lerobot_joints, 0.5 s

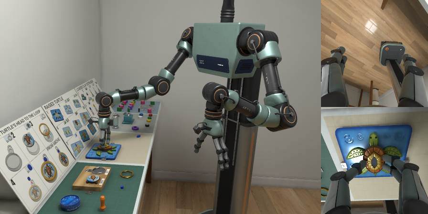R joints 32 2 54 2 -86 123, 582 -258 48, 0 -1 -100, -56 -83 0, 36, tips 0 -27 145, 12 27 146, -12 26 147. L joints 3 30 116 34 -115 104, 409 344 187, 0 0 -100, 0 -100 0, 126, tips 0 75 145, 12 -74 147, -12 -74 147. Torso joints 839. Base. Camera 1060 1042 615, -51 -82 -26, -85 52 4
{"right_j1.pos": 32.4, "right_j2.pos": 2.1, "right_j3.pos": 53.8, "right_j4.pos": 1.5, "right_j5.pos": -86.1, "right_j6.pos": 123.0, "right_grip.pos": 29, "right_thumb_x.pos": 0.0, "right_thumb_y.pos": -27.0, "right_thumb_z.pos": 145.1, "right_index_x.pos": 11.5, "right_index_y.pos": 26.6, "right_index_z.pos": 146.5, "right_middle_x.pos": -11.5, "right_middle_y.pos": 26.2, "right_middle_z.pos": 146.5, "left_j1.pos": 2.9, "left_j2.pos": 30.3, "left_j3.pos": 115.6, "left_j4.pos": 33.7, "left_j5.pos": -114.7, "left_j6.pos": 103.9, "left_grip.pos": 100, "left_thumb_x.pos": 0.0, "left_thumb_y.pos": 75.1, "left_thumb_z.pos": 145.4, "left_index_x.pos": 11.5, "left_index_y.pos": -74.1, "left_index_z.pos": 146.5, "left_middle_x.pos": -11.5, "left_middle_y.pos": -74.1, "left_middle_z.pos": 146.5, "t1.pos": 839.0, "forward.pos": 0.0, "left.pos": 0.0, "turn_left.pos": 0.0}

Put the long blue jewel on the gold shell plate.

{"right_j1.pos": 26.3, "right_j2.pos": 4.1, "right_j3.pos": 68.3, "right_j4.pos": 3.7, "right_j5.pos": -94.8, "right_j6.pos": 114.3, "right_grip.pos": 30, "right_thumb_x.pos": 0.0, "right_thumb_y.pos": -28.4, "right_thumb_z.pos": 145.1, "right_index_x.pos": 11.5, "right_index_y.pos": 26.9, "right_index_z.pos": 146.4, "right_middle_x.pos": -11.5, "right_middle_y.pos": 26.6, "right_middle_z.pos": 146.5, "left_j1.pos": 2.8, "left_j2.pos": 30.3, "left_j3.pos": 115.7, "left_j4.pos": 33.7, "left_j5.pos": -114.7, "left_j6.pos": 104.0, "left_grip.pos": 100, "left_thumb_x.pos": 0.0, "left_thumb_y.pos": 75.2, "left_thumb_z.pos": 145.4, "left_index_x.pos": 11.5, "left_index_y.pos": -74.1, "left_index_z.pos": 146.5, "left_middle_x.pos": -11.5, "left_middle_y.pos": -74.1, "left_middle_z.pos": 146.5, "t1.pos": 838.9, "forward.pos": 0.0, "left.pos": 0.0, "turn_left.pos": 0.0}
